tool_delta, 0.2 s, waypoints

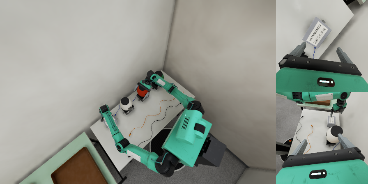R -49 1027 530, -54 67 -52, -79 -18 58, 110. L -422 1254 378, -15 99 -4, -91 -13 39, 110. Base. Camera 2202, -6 88 47, 100 7 0

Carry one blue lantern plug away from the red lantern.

R500500500500500500500 L478485510512491504500 B500500500
